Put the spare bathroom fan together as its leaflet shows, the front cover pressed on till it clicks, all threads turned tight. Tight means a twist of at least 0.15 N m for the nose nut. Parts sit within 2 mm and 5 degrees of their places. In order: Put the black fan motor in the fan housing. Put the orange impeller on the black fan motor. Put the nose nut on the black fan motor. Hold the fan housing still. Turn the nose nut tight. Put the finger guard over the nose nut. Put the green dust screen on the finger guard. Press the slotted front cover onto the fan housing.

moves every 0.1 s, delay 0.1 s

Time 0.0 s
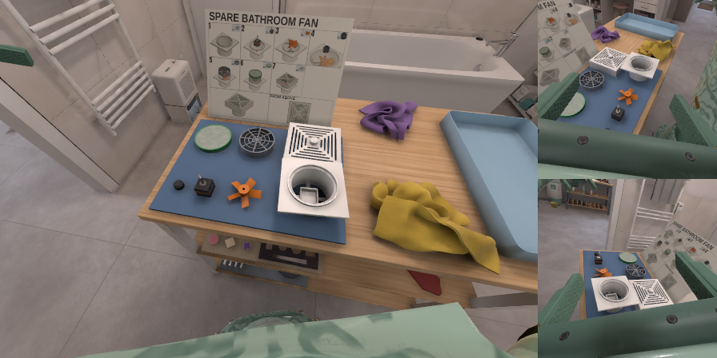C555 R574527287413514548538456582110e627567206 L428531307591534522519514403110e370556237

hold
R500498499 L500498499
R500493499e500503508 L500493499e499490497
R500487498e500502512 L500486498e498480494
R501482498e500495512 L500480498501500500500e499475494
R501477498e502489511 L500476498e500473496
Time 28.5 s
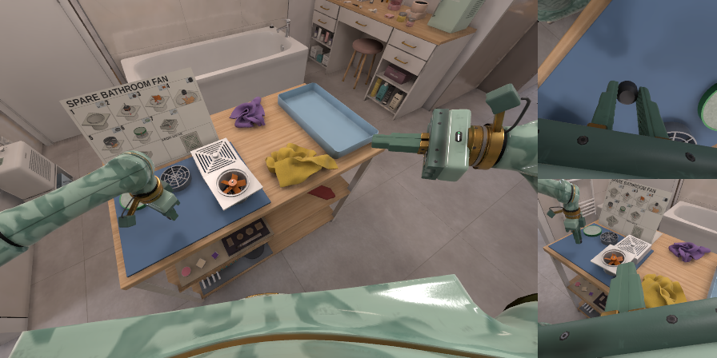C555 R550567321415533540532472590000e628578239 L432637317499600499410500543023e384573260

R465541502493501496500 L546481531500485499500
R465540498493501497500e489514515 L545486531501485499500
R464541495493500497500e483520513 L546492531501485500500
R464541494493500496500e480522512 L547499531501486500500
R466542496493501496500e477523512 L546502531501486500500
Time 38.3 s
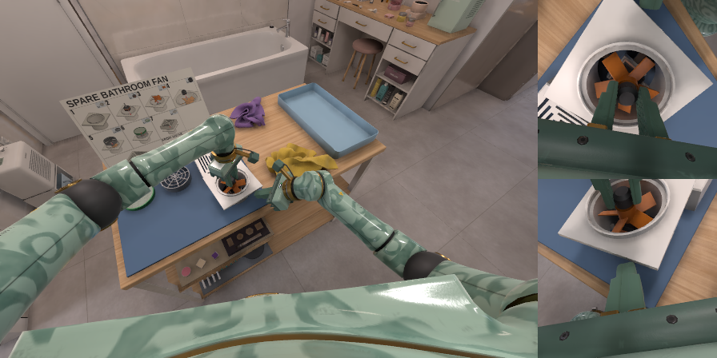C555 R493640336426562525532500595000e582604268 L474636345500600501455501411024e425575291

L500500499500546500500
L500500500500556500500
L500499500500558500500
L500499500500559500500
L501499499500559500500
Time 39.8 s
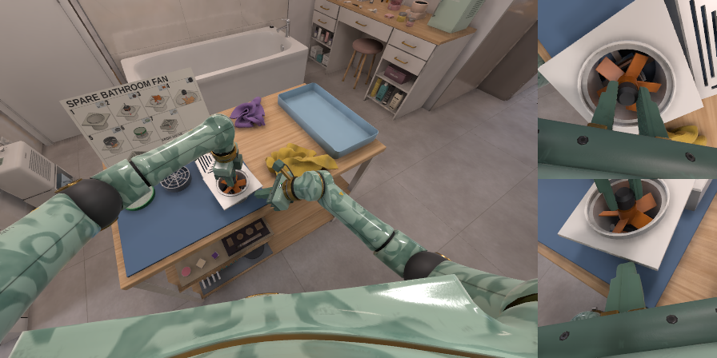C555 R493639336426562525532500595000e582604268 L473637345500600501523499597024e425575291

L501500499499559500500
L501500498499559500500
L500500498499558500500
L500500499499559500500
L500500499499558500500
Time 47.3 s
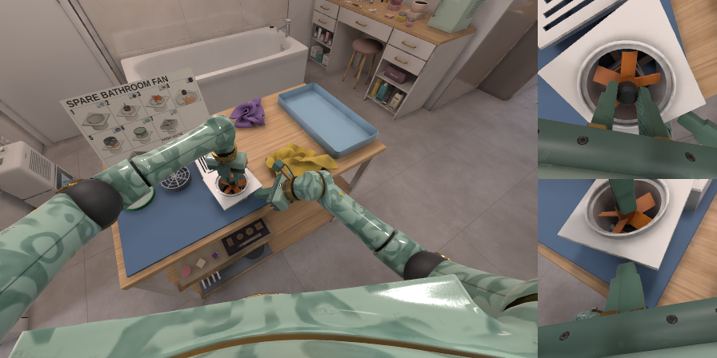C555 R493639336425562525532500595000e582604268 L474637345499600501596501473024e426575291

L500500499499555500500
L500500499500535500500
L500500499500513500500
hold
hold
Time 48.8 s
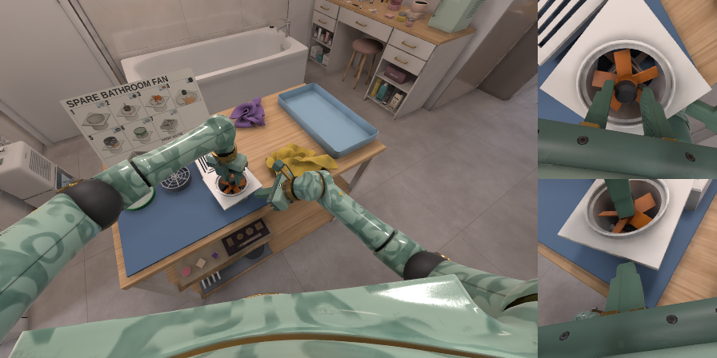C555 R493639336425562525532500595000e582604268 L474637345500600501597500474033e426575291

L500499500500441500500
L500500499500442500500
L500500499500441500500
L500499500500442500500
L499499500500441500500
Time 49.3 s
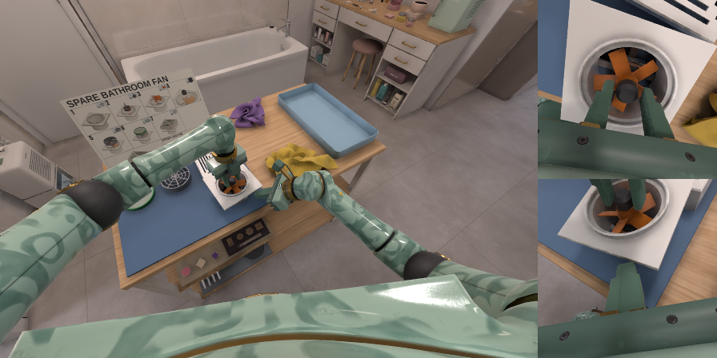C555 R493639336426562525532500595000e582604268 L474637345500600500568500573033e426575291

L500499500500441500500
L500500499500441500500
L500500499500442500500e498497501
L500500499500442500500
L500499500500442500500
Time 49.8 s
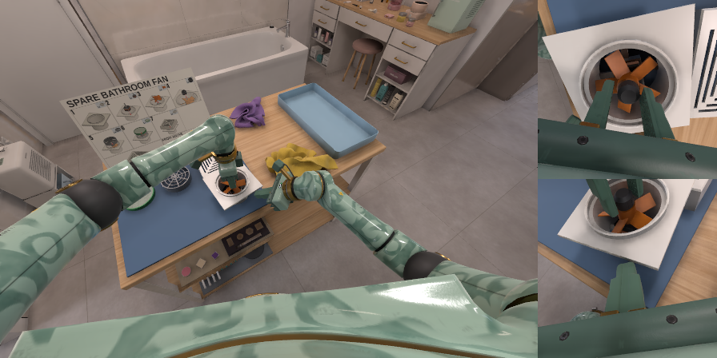C555 R493640336426562525532500595000e582605268 L473637345500600500468500595033e425575291

L500499500500442499500
L500499500500442499500
L500500499500441500500
L501500499500442500500
L500500499500442500500
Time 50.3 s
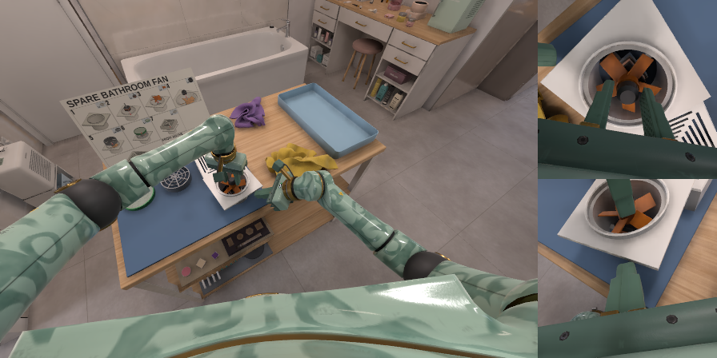C555 R493640336426562525532500595000e582604268 L473637345500600501404500528033e425575291

L500499500500442500500
L500499500500442500500
L500499500500442499500
L500500500500446499500
L500500500500466500500
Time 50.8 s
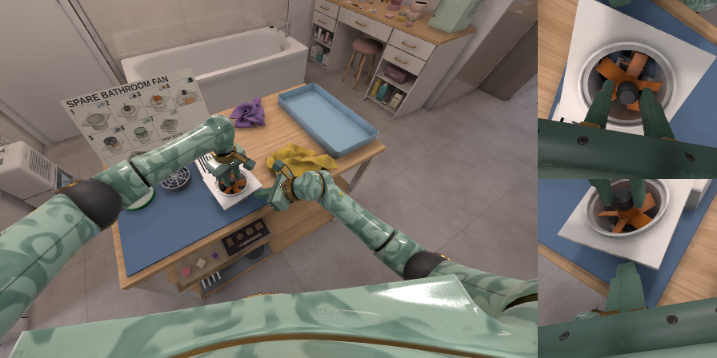C555 R493640336425562525532500595000e582604268 L473637345500600501437501423033e425575291

L500500499500487500500
L500499499500498500500
hold
hold
L500500500500500500467
hold
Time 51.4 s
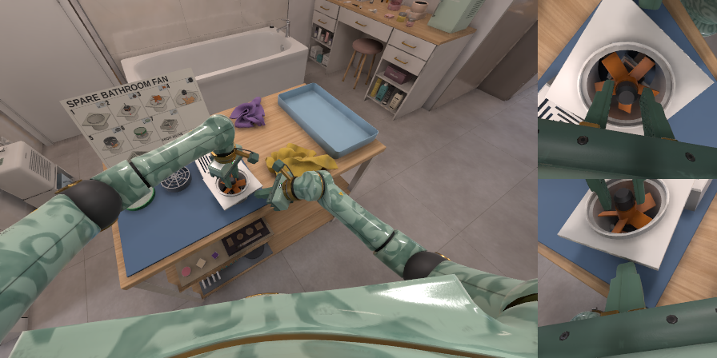C555 R493640336426562525532500595000e582604268 L474637345500600501454501411033e425575291

hold
hold
L500500500500504500500
L500500500500524500500
L500500500501545500500
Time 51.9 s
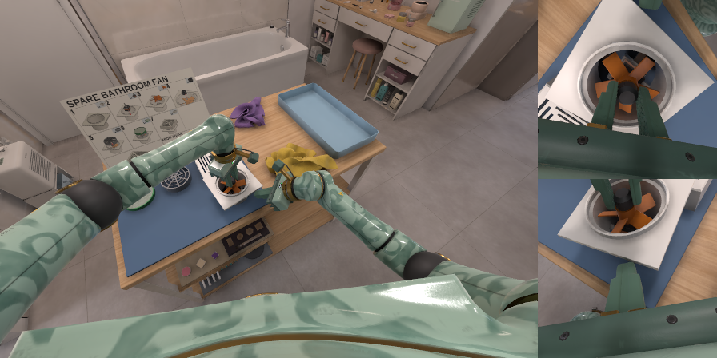C555 R493640336426562525532500595000e582604268 L474637345500600500452500412024e425575291

L500500500501556500500
L500500500500559500500
L500500500500559500500
L500500500500558500500
L500500500500558499500
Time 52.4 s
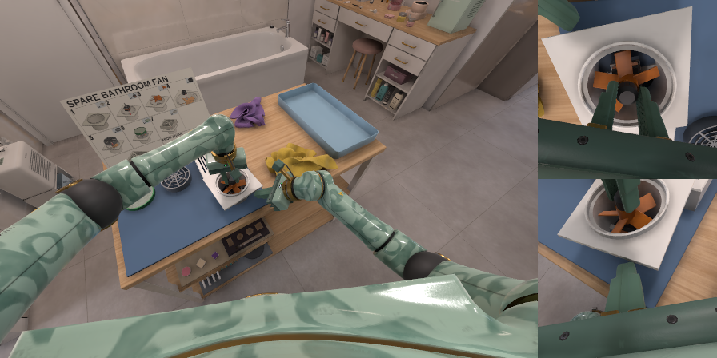C555 R493640336426562525532500595000e582604268 L473637345500600500401500489024e425575291

L501500500500558499500
L501500500500558500500
L501500500500559500500
L501500500500558499500
L501500499500558499500
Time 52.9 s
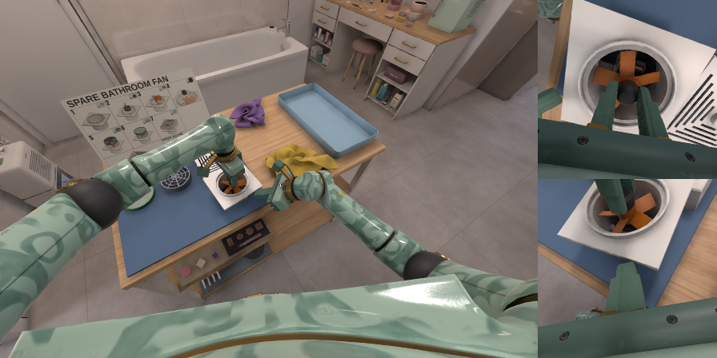C555 R493640336426562525532500595000e582604268 L473637345499600500442500582024e426575291

L501500499500559499500
L501500499500559500500
L501500499500558500500
L501500499499558500500
L501500499499558500500
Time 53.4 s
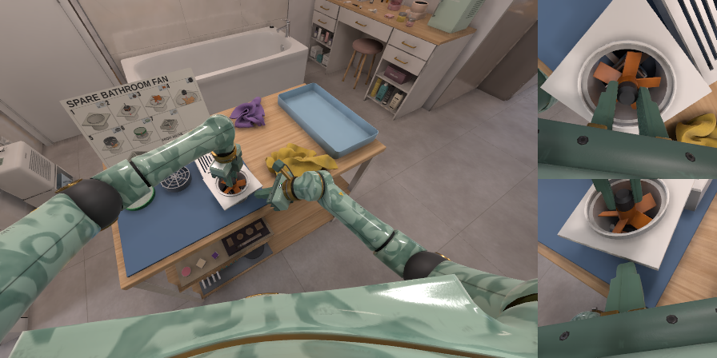C555 R493640336426562525532500595000e582604268 L473637346500600501544499590024e425575291

L501500499499558500500
L501500498500558500500
L501500498500559500500
L501500498499559500500
L500500499499559500500
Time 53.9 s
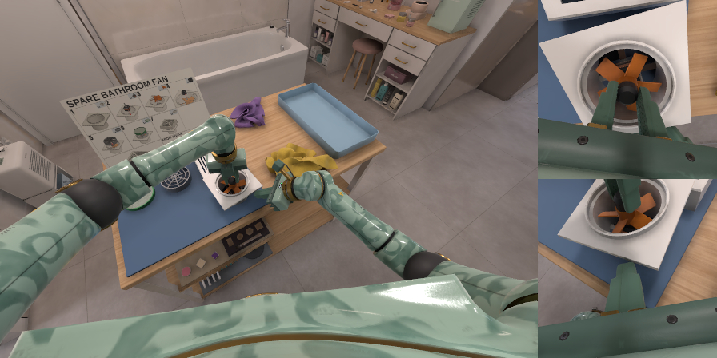C555 R493640336425562525532500595000e582604268 L474637346499600501600501504024e425575291

L500500498499558500500
L500500498499556500500
L501500499500536500500
hold
L501500498499504499500
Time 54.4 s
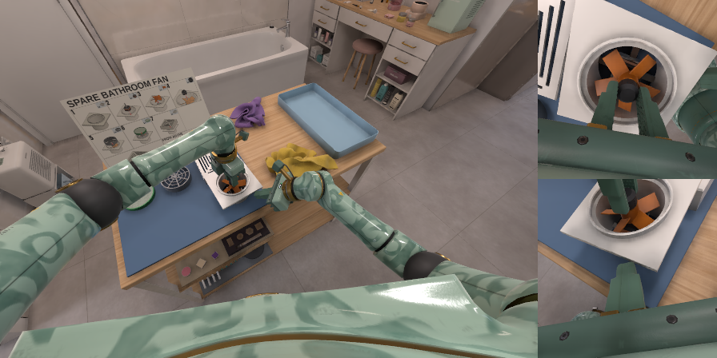C555 R493640336425562524532501595000e582604268 L474637346499600502564502423024e426575291

hold
hold
L501500498499501500510
hold
hold
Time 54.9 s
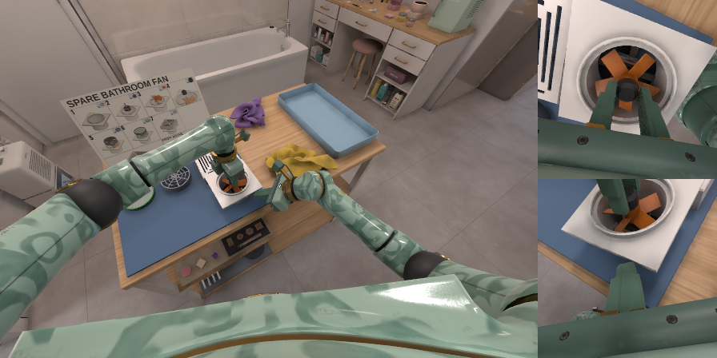C555 R493640336425562524531501595000e582604268 L474637346500600501562501421026e425575291

hold
L500498500
L500492500
L500486500
L500483500
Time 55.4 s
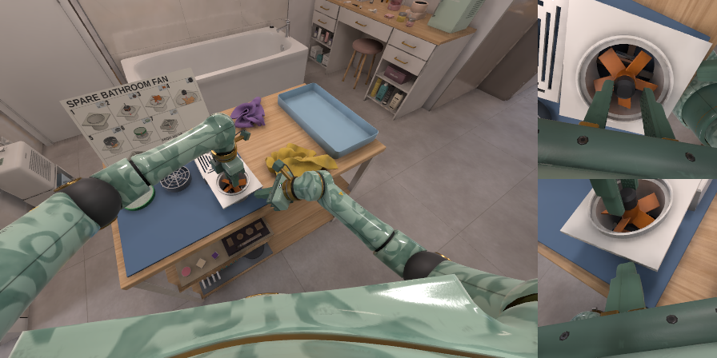C555 R493640336425562525532500595000e582604268 L474635345500600501561501421033e425574291

L500483500
L500489499
hold
hold
L499500500
L499499500501499500540
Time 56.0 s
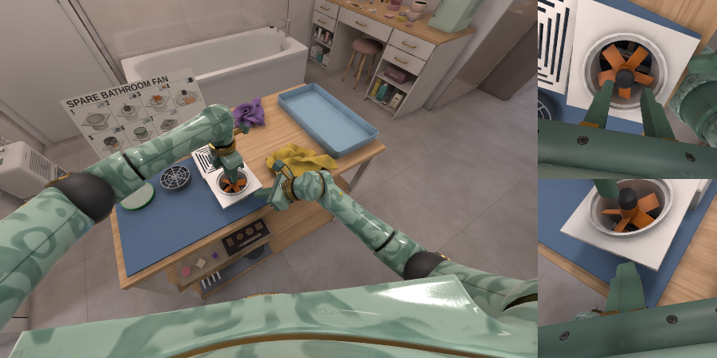C555 R493640336426562525532500595000e582604268 L474629345500600501561501421033e424572292

R502497497 L497495501502497500540
R505493495 L494492501505494500540
R511487492 L484492503509489499536
R517482491500501500500 L473495504513485499500
R525482492500503500500 L461501504515482498500
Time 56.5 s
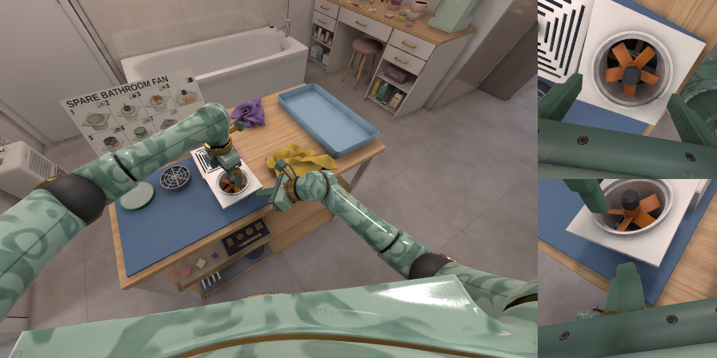C555 R495637334426562525532500595000e585604267 L470627346500600508568506427110e418571291

R532486494500505500500 L454507505516480497500
R537492495500507500500 L450510506517480496500
R537497496500508500500 L450510505517481495500
R529500497500506500500e516498480 L450509505517482494500
R518500498500504500500e509499486 L451509505517482493500
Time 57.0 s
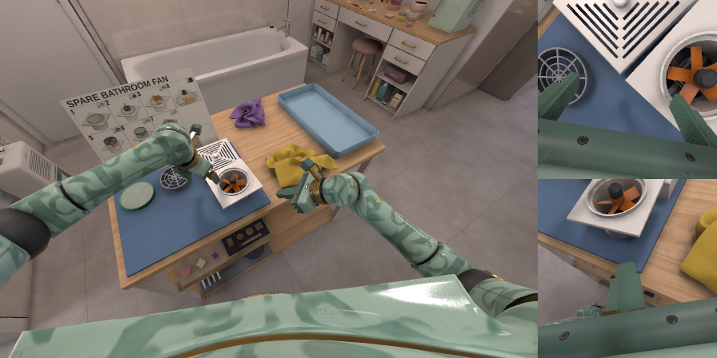C555 R512631331428562532541500591000e599601258 L447630349498593537590518459110e398575275

R509500499 L451510506517482491500
R503500500500501500500 L452510505517483490500
L460514504516485490500
L470518504515486491500
L483518503512490493500
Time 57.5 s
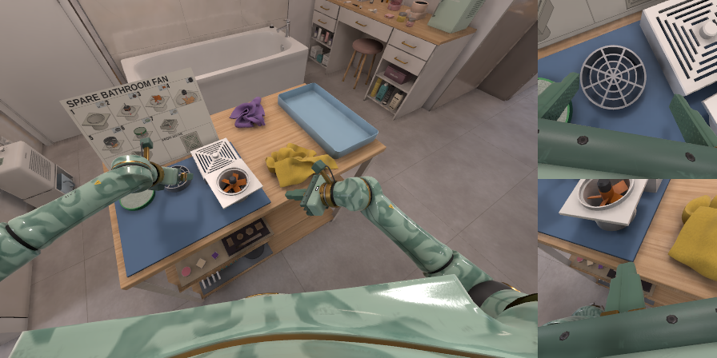C555 R517631330430562535545500589000e601601254 L422636352497579562599508494110e386578258

L493514501508494495500
L499508500504497497500
hold
hold
hold
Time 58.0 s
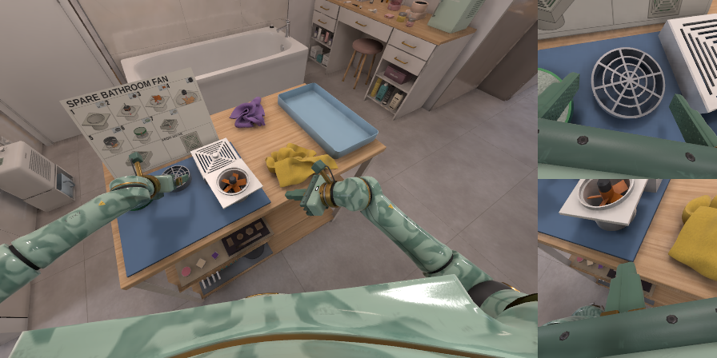C555 R517631330430562535545500589000e601601254 L417642353496571571600500505110e387582252

L501502502500500501500
L501505505
L502509509
L501512513
L501513514
L500512513
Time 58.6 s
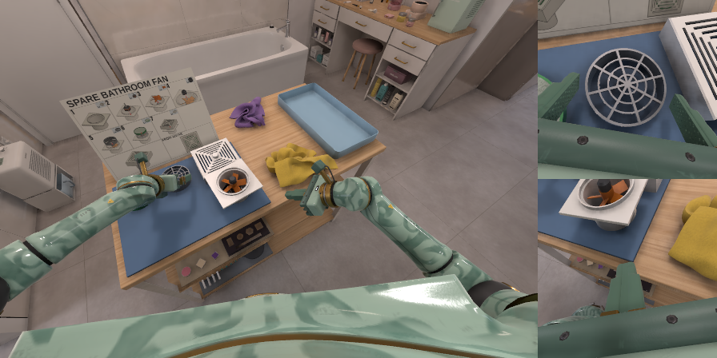C555 R517631330430562535545500589000e601601254 L418646357496571571600501505110e390584256

L499509508
L499504504
L500501501
hold
L500500500
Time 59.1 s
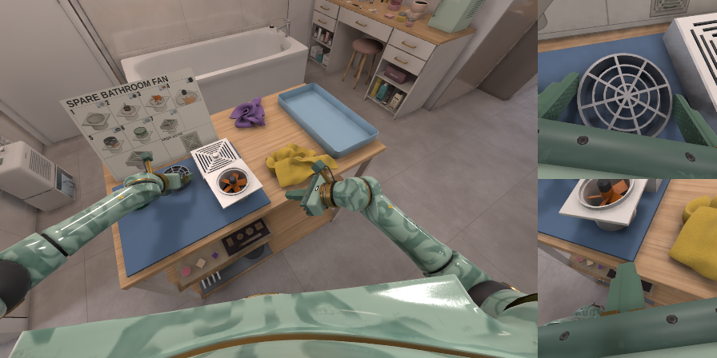C555 R517631330430562535545500589000e601601254 L418650361496570571600501505110e394585259

L500500500499500500500
hold
hold
L500499499500500500460
L500499500500500500460
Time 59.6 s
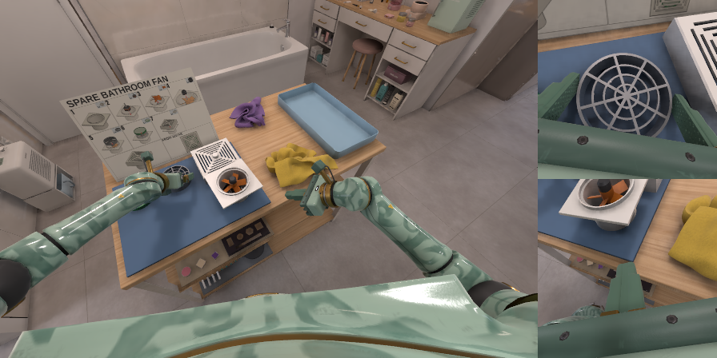C555 R517631330430562535545500589000e601601254 L418650361496571570600501505110e394585260

L500500500500500500460
L500500500500500500490
L500499499500500500490
L500493499500500500490
L501486500
L505476499
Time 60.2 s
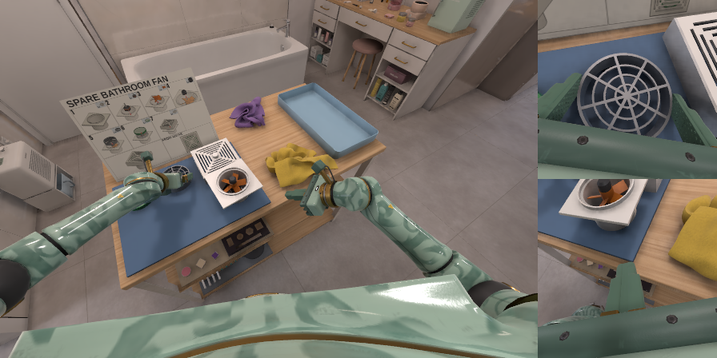C555 R517631330430562535545500589000e601601254 L418649361496571570600501505104e393585259

L511469498500499500500
L522468495
L533473493500498500500
L543477491
L548481490
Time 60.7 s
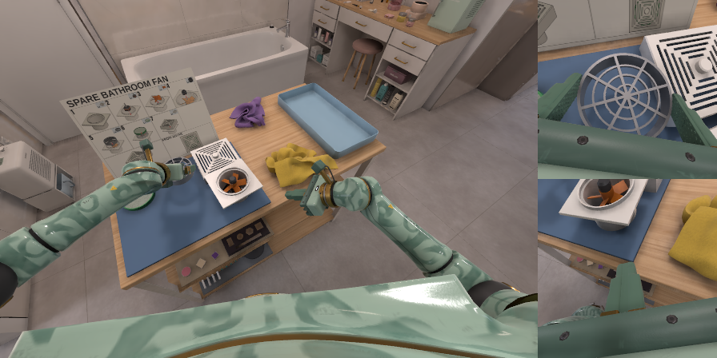C555 R517631330430562535545500589000e601601254 L427635359495571570600501507104e392583260

L550483489500499500500
L550485489500498501500e530519509
L550490489
L551495489500498500500
L549500489
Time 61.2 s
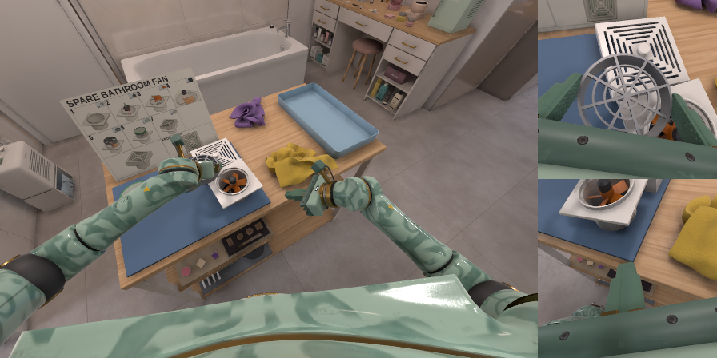C555 R517631330430562535545501589000e601601254 L453626353492571570600501510104e405591264

L544504490500499500500
L533505492
L521503495
L510501497500500500500
hold
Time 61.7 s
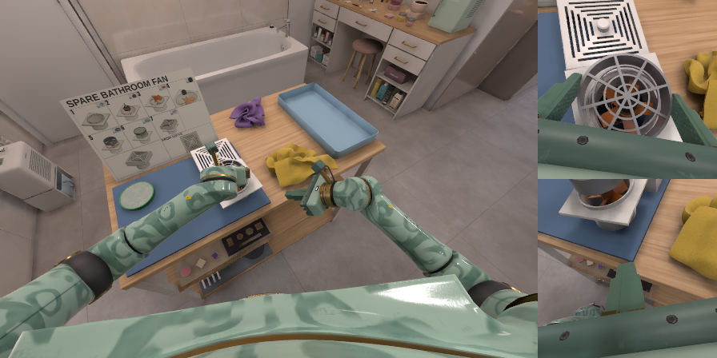C555 R517631330430562535545500589000e601601254 L473627349491571570599501512104e420597266

hold
L500500500
L500501500
L500503501
L500507501
L500511501500499500500
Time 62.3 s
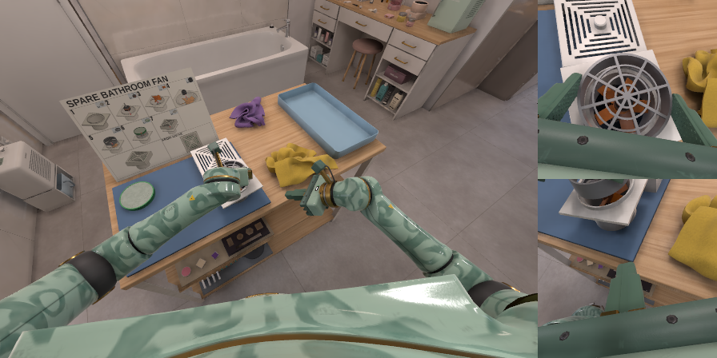C555 R517631330430562535545500589000e601601254 L474628348491571570599501512104e421597267

L500513500
L500510500
L499507500
L499504500
hold
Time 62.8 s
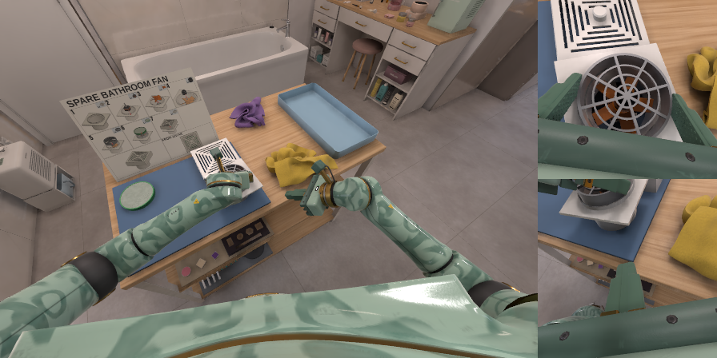C555 R517631330430562535545500589000e601601255 L474633349491571570599500512104e421598266

L499504500499500500500
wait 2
L499500500
L499497500
L499493500
L500491500
L500494500
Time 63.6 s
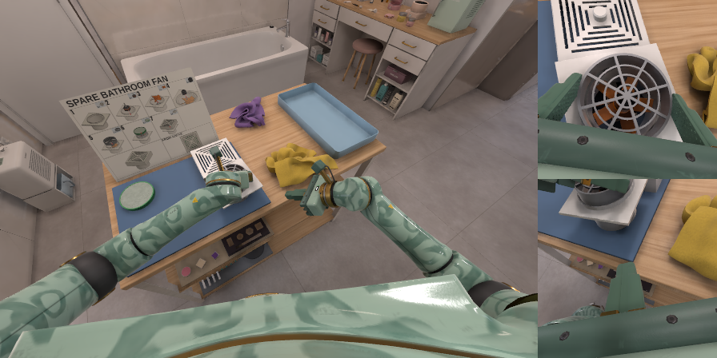C555 R517631330430562535545501589000e601601254 L474632349491572569599500512104e421598266

L500497500
hold
hold
L501501500
L501502501501500501500
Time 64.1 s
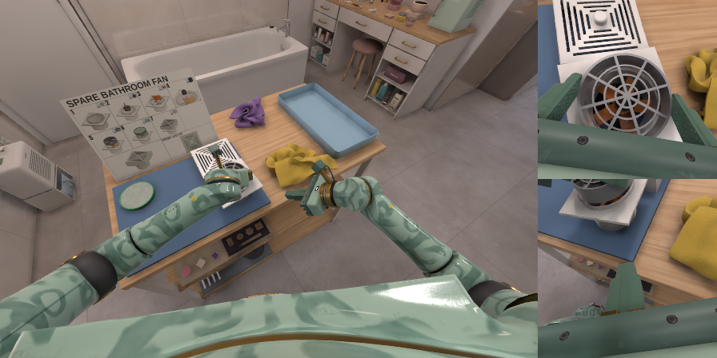C555 R517631330430562535545500589000e601601254 L474630349491572569599501513104e421597266

L501505501
L501507500
L501508499
L500509500
hold
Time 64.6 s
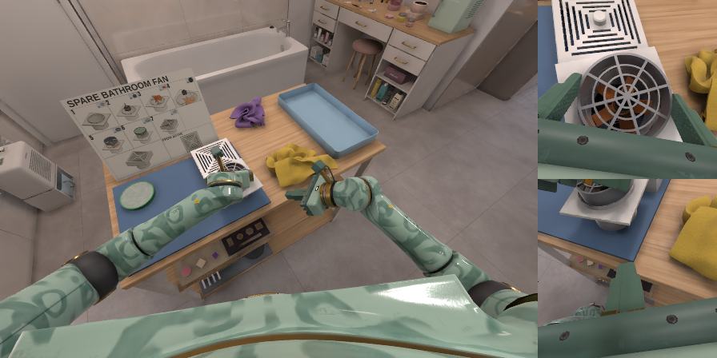C555 R517631330430562535545500589000e601601255 L474632350490570571599501513104e422598267

hold
L501505501
L501501501
L501498501
L501495500
L501495500
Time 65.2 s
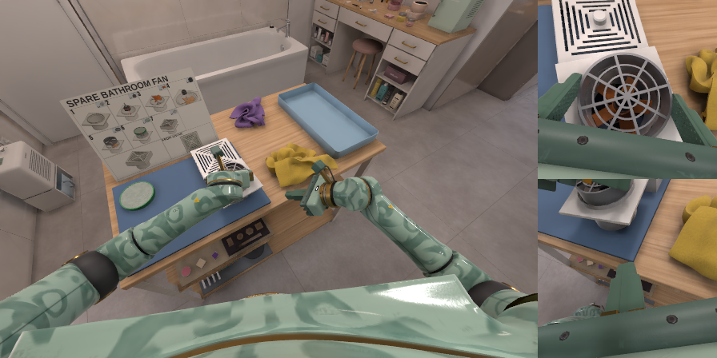C555 R517631330430562535545501589000e601601254 L474631349490571570599501513104e422598267

hold
hold
hold
L499501499499500499500
L498502498497499499500
L498505498
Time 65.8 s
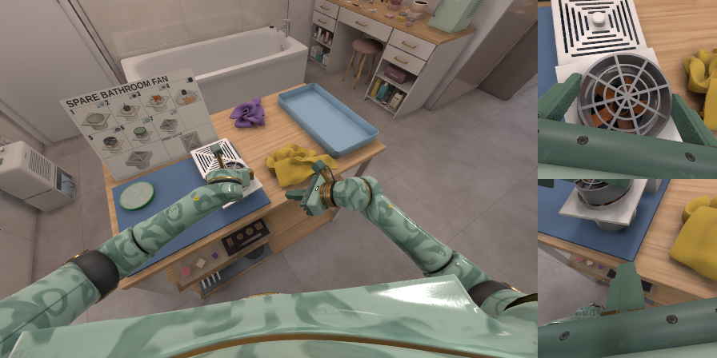C555 R517631330430562535545500589000e601601254 L474630349491571569599501513104e422597267

L499508499498499500500
L499508499499500500500
L499506500
hold
hold
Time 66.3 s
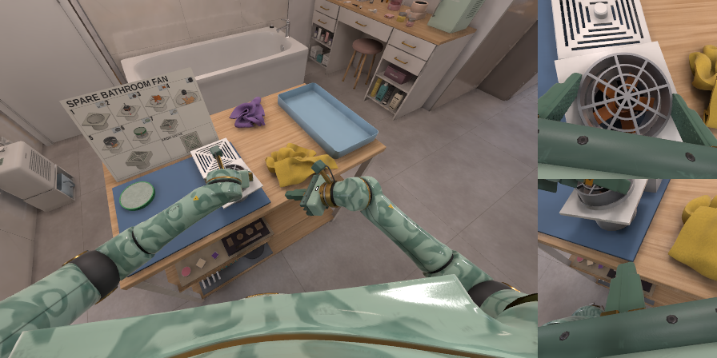C555 R517631330430562535545500589000e601601255 L474633349490573567599501513104e422598267

L499499500
L499496500
L499492500
L499491500
L500494500
hold
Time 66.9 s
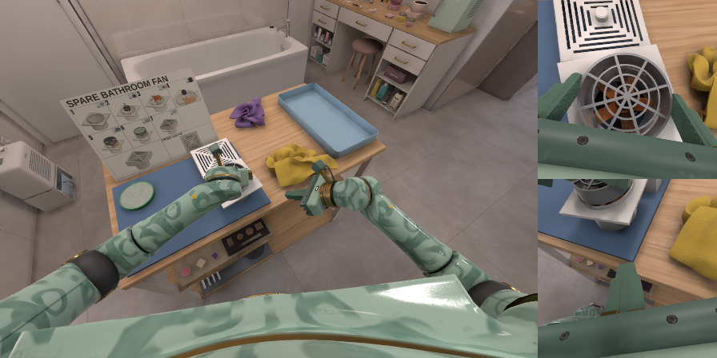C555 R517631330430562535545500589000e601601254 L473631349490573567599501513104e422597267

hold
hold
L500501499
L501502499
L501505499
L501506500
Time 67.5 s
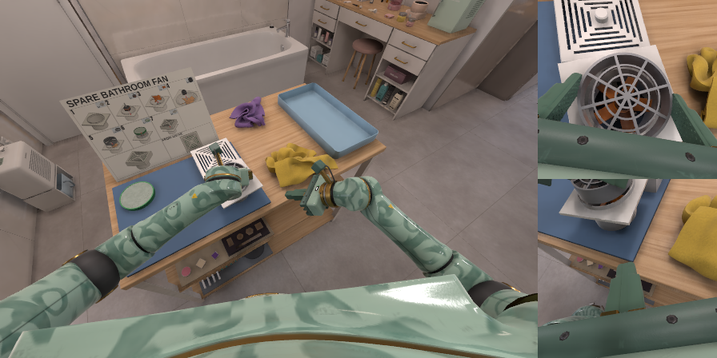C555 R517631330430562535545500589000e601601254 L474631349490573567599501513104e422597267

L500506500
L500504500
hold
hold
L500501499500499500510
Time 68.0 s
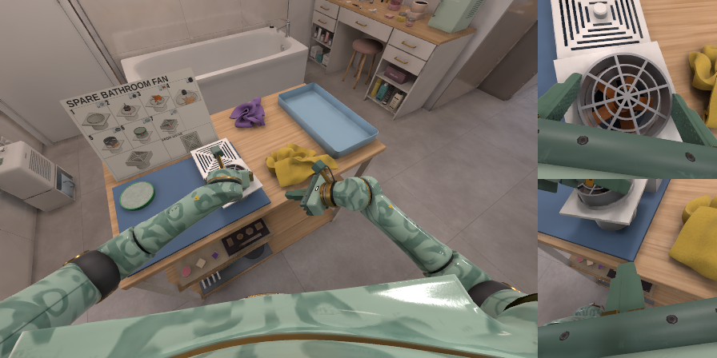C555 R517631330430562535545500589000e601601254 L474633349490573567599501513104e422598267

hold
L500500500
hold
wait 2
L501496496
L501490492
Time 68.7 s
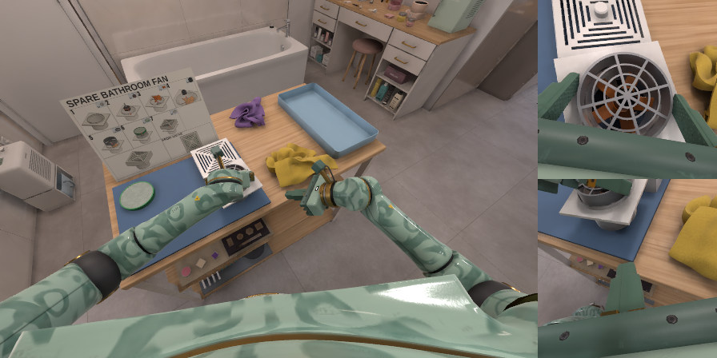C555 R517631330430562535545500589000e601601254 L474633349490573567599501514110e423598267

L502482487498500500500
L501475485497500500500
L495472487495500499500
L486476490492499498500
L471489492489498497500
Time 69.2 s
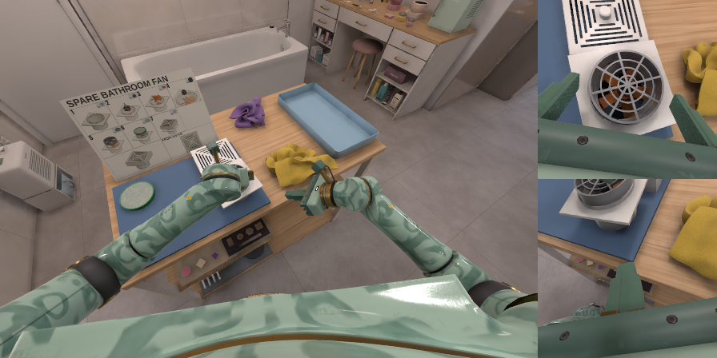C555 R517631330430562535545500589000e601601254 L473623343490576564599501514110e423599265

L459503494488498497500
L451513494488498497500
L447518493488497497500
L445519493488497497500e470492486
L446518493488498497500
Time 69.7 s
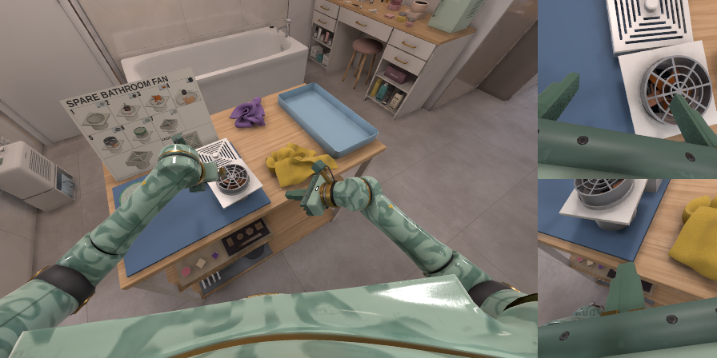C555 R517631330430562535545500589000e601601254 L452625339493588547598499518110e411596261

L446519493488498497500
L446518493488497497500
L447518493488497498500
L447517494488498498500e486489498
L446518493488498498500e489491500
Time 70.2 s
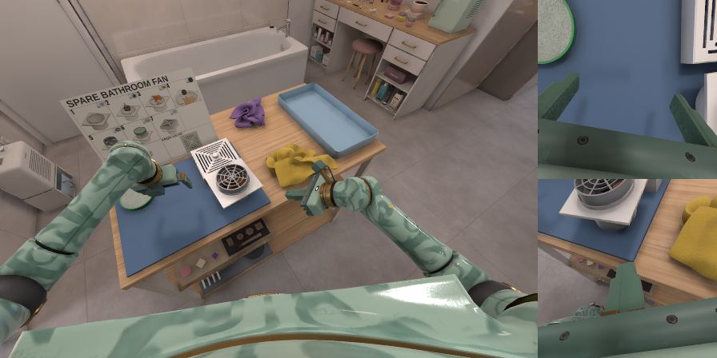C555 R517631330430562535545500589000e601601254 L424635336496597526597498522110e397590256

L447518493488497498500
L450517493489497498500
L455514494490498498500
L465511495492499499500
L478507497495499500500
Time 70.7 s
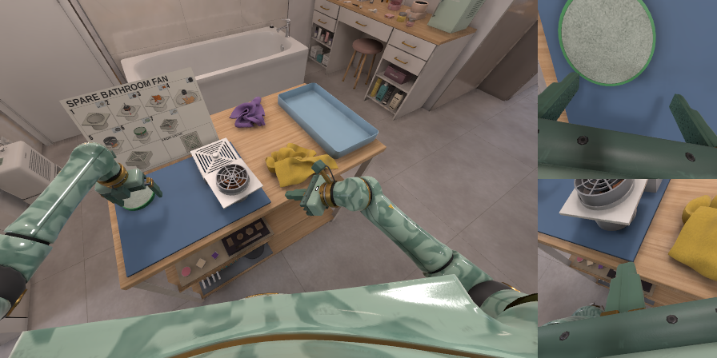C555 R517631330430562535545500589000e601601254 L396645333500600504596499527110e393585258

L490503498
L497500499
hold
hold
L500502502
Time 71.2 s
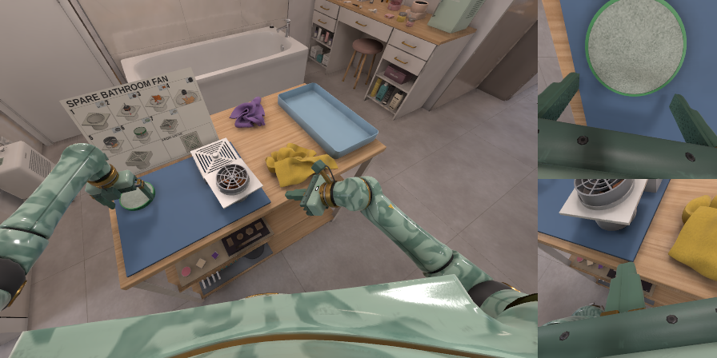C555 R517631330430562535545500589000e601601254 L390647332500600500596500527110e393583260

L499505503
L499509503
L499513503501500500500
L499513504
L499510503
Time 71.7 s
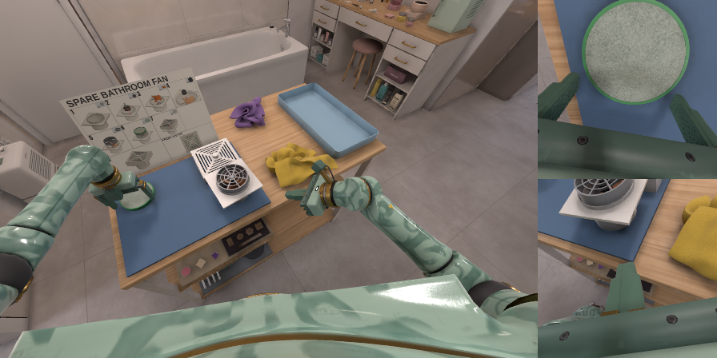C555 R517631330430562535545500589000e601601254 L390651333500600500596500528110e395584262

L499506503
L500503503
L500500502
hold
hold
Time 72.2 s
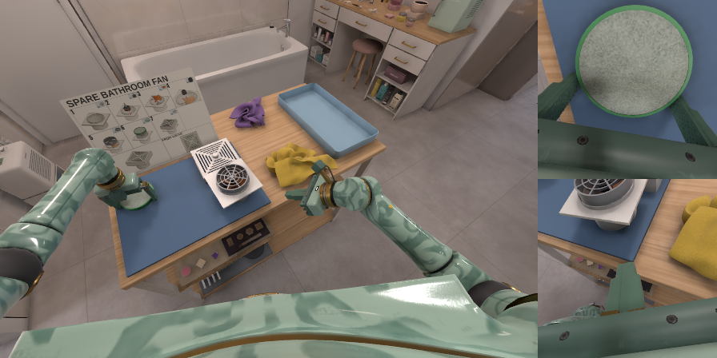C555 R517631330430562535545500589000e601601254 L389654335500600500596500527110e397584264

hold
L500500500500500500497
hold
L500499500500500500497
hold
hold
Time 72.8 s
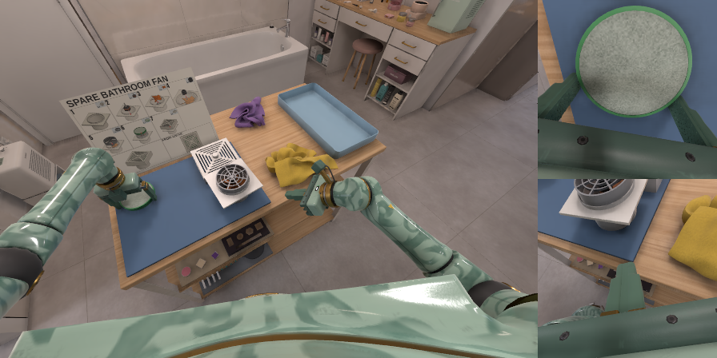C555 R517631330430562535545500589000e601601254 L389654335500600500596500527107e397584264

L500500499
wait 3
L503495500500500500497
L508490500500501500500
L517485501500502500500
L527482502500503500500
